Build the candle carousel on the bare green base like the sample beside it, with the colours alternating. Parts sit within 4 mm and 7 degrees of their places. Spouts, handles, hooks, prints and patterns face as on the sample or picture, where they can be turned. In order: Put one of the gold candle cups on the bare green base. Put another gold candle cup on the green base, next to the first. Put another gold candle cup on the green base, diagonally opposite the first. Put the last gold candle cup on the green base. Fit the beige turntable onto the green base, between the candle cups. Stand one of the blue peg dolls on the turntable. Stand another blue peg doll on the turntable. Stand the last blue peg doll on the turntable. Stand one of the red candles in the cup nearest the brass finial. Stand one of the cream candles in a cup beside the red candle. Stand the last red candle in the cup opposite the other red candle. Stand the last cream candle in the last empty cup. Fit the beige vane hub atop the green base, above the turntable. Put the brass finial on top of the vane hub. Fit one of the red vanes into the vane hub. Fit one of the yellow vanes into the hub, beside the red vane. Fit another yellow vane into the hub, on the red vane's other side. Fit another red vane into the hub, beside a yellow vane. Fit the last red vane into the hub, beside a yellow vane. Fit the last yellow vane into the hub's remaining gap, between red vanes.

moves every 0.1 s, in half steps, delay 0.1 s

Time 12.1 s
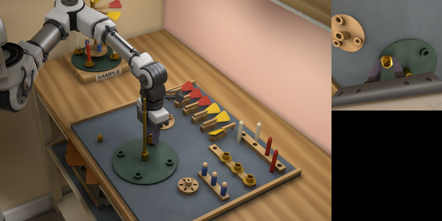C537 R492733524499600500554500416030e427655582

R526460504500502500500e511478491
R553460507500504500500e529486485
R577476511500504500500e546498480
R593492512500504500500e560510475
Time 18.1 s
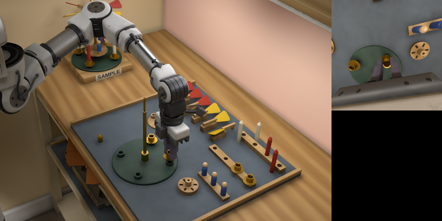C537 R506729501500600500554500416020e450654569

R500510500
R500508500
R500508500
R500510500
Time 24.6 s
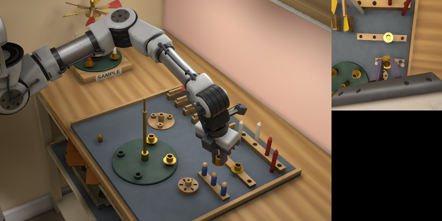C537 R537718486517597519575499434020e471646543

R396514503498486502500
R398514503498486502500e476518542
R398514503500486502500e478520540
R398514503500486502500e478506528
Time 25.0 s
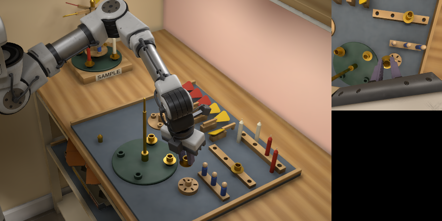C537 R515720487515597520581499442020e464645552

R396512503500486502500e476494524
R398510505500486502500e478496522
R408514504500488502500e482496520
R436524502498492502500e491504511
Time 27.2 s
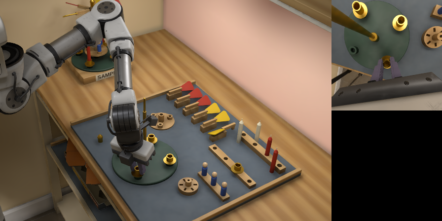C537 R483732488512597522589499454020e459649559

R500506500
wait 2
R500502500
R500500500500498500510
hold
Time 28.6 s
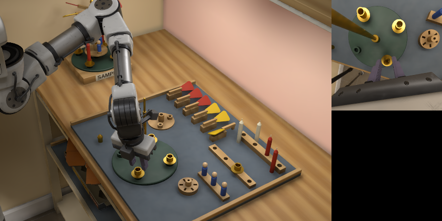C537 R485725488511597521589500455030e457646560

R585474508485486507500
R599496509483484508500e512530501
R601508509481484508500e518534494
R601514509480482506500e521540492
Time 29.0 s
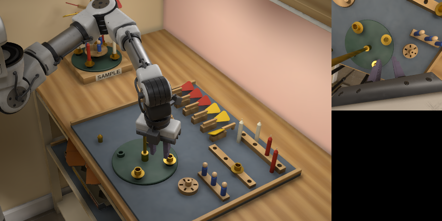C537 R501718490504599511593500464030e457648562

R603514511480482506503e525542488
R603514511480484504500e528540481
R603514511480484504500e528538477
R603514509480482502500
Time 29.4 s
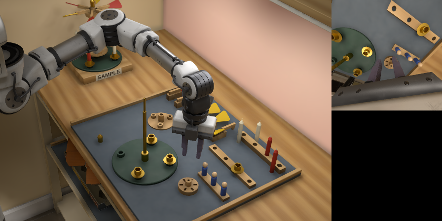C537 R524720492499600496597500476030e462657559

R603514509480482502500
R601512509480484502500
R595514507482484502500
R567524506488488499500
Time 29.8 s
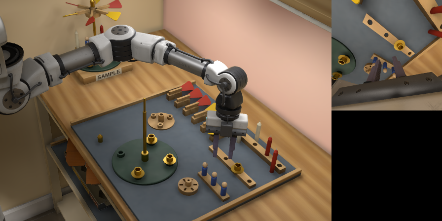C537 R546723495497598480599501489033e470666551

R536530503494494499500e514518479
R516522501e503508492
R504512500e502504498
Re502500504
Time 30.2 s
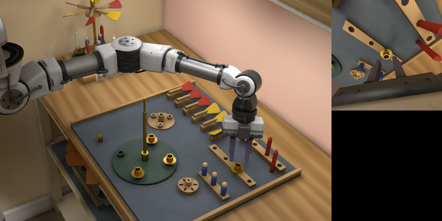C537 R556728496498597474600501494033e474670545

hold
hold
hold
hold
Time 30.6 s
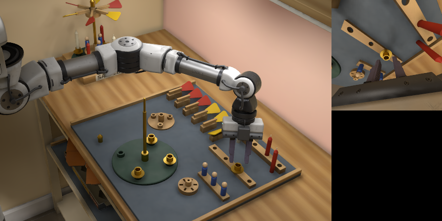C537 R556729496498597474600500494033e474670545

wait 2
R500516498
R500530496
R500532498
R500524500
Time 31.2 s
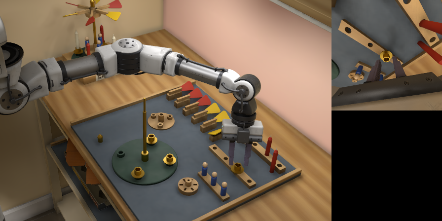C537 R556732495498597474600500494033e474672545

R500512500
hold
hold
R500500500500500500468
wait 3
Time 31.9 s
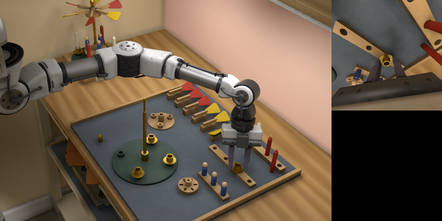C537 R556735495498597474600500494033e474674545

hold
hold
hold
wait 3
R500482500
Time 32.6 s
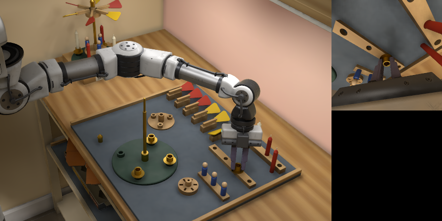C537 R556735495498597474600500494018e474674545

R496464502
R480456520
R457460540498498500500e463474556
R439474560
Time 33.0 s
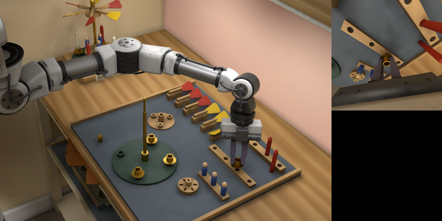C537 R554729496498597474600500494018e472671547

R426488569500498500500
R422496573500496500500e423492581
R420498573
R420498573500498502500
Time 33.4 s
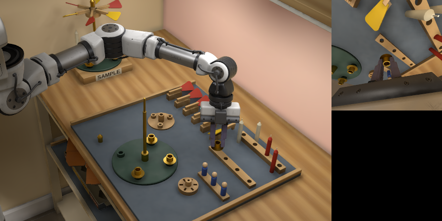C537 R539725511500597474600499497018e458668565

R420500573500498502500
R420500573500496502500e414500554
R420498571e410494548
R415498564500498502500e405492543
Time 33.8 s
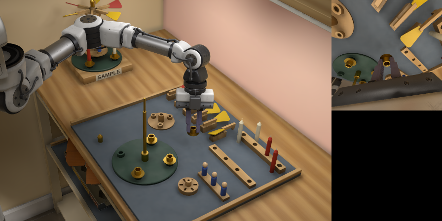C537 R519725528500597474600499499018e434668581

R411498554498496502500e403498537
R405496533
R400496507500498502500
R403498475500498502500
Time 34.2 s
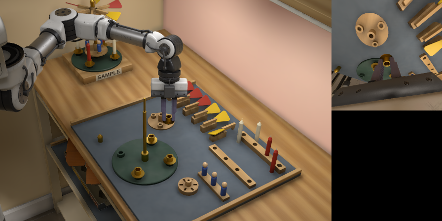C537 R501724537501596473600500501018e418668587

R413500448500498502500e443494509
R425500426500498500500e466486503
R432498418500498500500
R436498415
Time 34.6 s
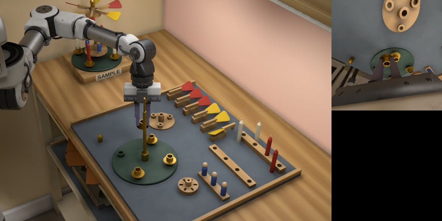C537 R482724527501597474600499503018e405666589

R440500419498498502500
R457514442
R477526468
R491522487
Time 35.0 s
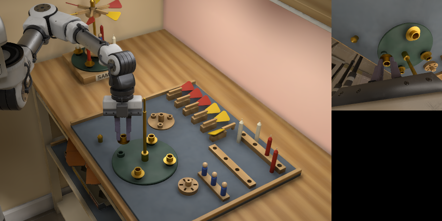C537 R470725511501597474600500505018e405666589

R500512496
hold
hold
hold
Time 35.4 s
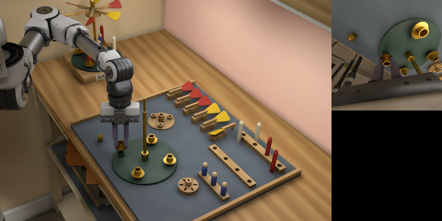C537 R469728509501596473600500504018e405668589

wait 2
R498502500
R498506498
R498508496e502498500
R500508496e500496502
R500508498
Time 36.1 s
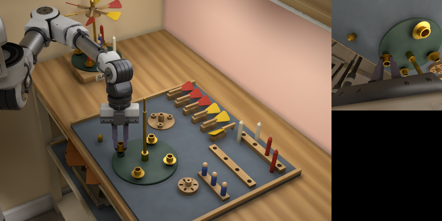C537 R469729509501596473600500504018e405668589

R500510498
R500510500
R500510500
R500510500
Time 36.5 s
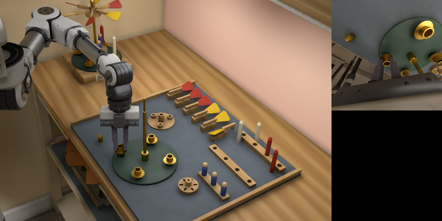C537 R469731509501596473600500504018e406668589

R500510500
R500508500
hold
hold
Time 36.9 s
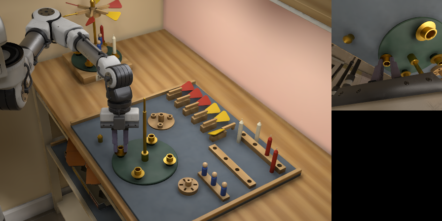C537 R469733509501596473600500504018e406669589

R500502502
R500500502500500500511
hold
hold
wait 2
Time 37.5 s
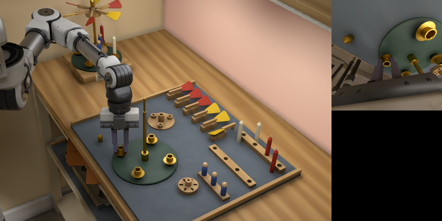C537 R469733509501596473600500504028e406669589

hold
R500498498
R500482498
R502466504498498500500
R516458525492486499500
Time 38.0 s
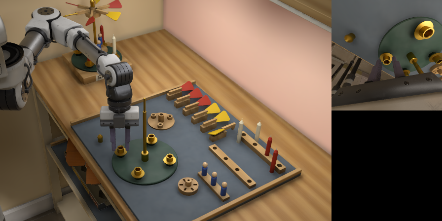C537 R469730509501596473600500504029e406668589

R532462547482472498500
R546478566476464496500
R555492575473458494500e436540500
R557498579473456490500e439544495
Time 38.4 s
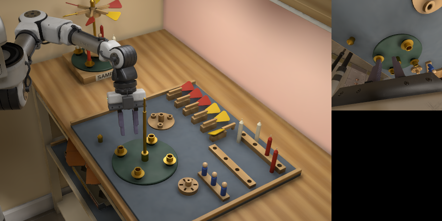C537 R476724520510591461597500526029e395672589

R557500579473456488500e445550493
R558498581475456486500e453552490
R558498583476456484500e461552487
R558498583478458482500e467550487
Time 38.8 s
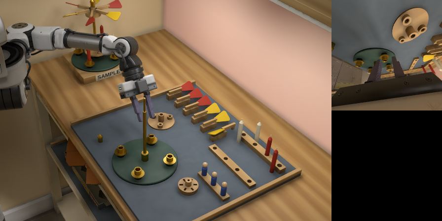C537 R489723538533580451583500556029e384682588

R555500577480460482500e477544488
R539512557487470487500
R523524532493482493500
R509522513498492496500
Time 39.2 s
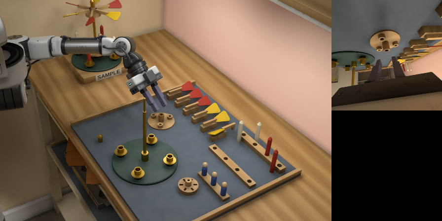C537 R499725552554569452566501575029e378692585

R502512504
hold
R500502498
hold
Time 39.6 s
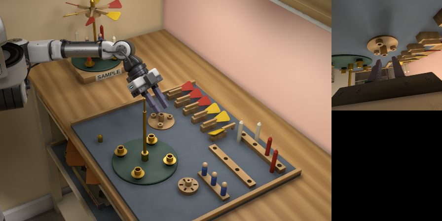C537 R500727553556568453564500577029e378694585

hold
R500500500
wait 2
R500516496
R501532494500500498500
R502534496
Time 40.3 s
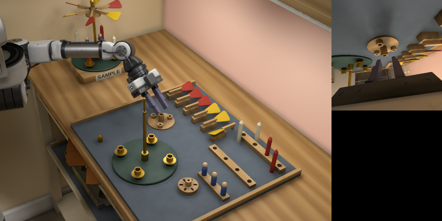C537 R500730552556568453564500577029e378697584

R500526498
R500514500
R500504500
hold
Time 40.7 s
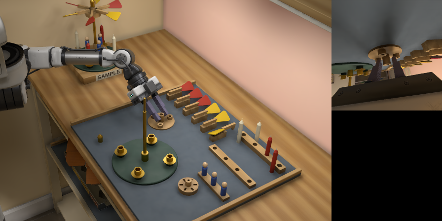C537 R500734552556568453564500577029e377699583

R500500500502500500471
hold
hold
hold
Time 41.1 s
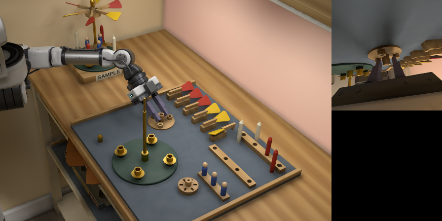C537 R500734552557568453564499577029e377699583

hold
hold
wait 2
R500482500
R498460496498502500500
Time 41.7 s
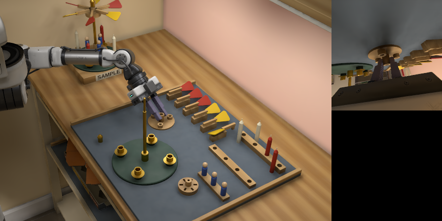C537 R500734552557568453564499577019e377699583

R493438485498512500500e511466511
R489422471500524500500
R484412459500532500500
R480412454500538500500
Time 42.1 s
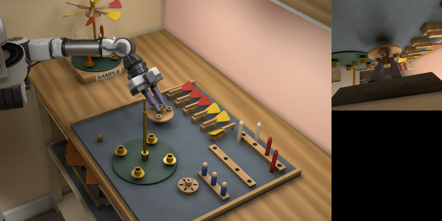C537 R499722549552568448571500571019e379692585

R480412452500540500500
R480414454498540500500e543462512
R478414454498540500500
R478412454498540498500
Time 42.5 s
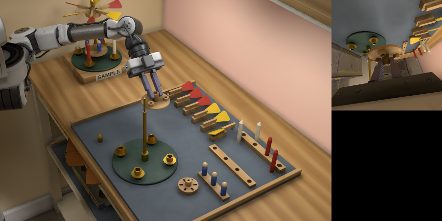C537 R494703539535568436588500547019e388685588

R478412454500542498500
R478414454500540500500e558456503
R478418456498538500500e560454499
R478424460498536500500e556460497
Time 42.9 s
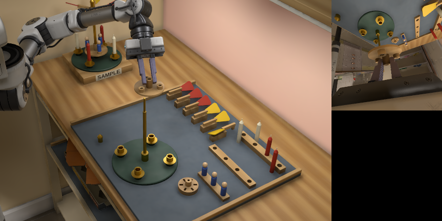C537 R489684529514568428598499519019e399676589

R483448469500528500500
R490476479500520500500
R495494490498510500500
R500502498
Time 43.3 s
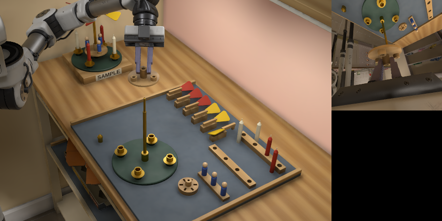C537 R485672522498568427600499497019e409670588

R500504500500500500500
hold
hold
hold
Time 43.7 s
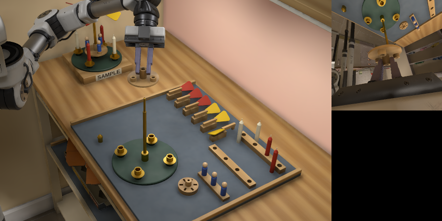C537 R485672522497568427600499495019e409670588

hold
R500500480
R502500460
R505502447
R505502441
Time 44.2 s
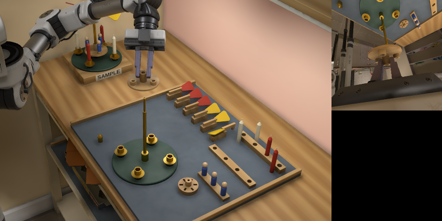C537 R486672516497568427600499496019e411670588

R505502443
R503504449e522488494
R501510468
R501514488
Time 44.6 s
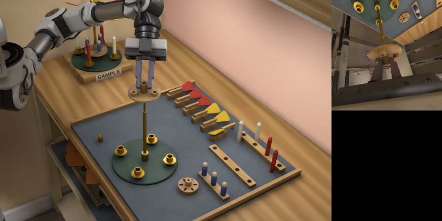C537 R487674504497568427600499495019e416668587

R502516498
R500518500
R500526500
R500534502
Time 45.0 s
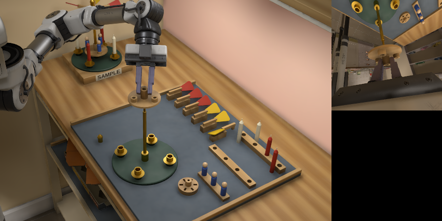C537 R487677504497568426600499496019e416670587

R500538502
R500536500
R500528500
R500518500
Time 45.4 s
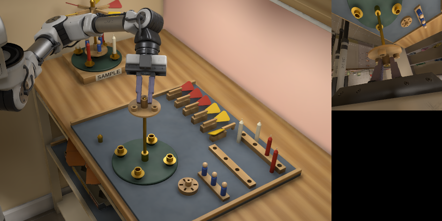C537 R487685504497568426600499495019e415675587

R500512500
R500510500
R500506502
hold
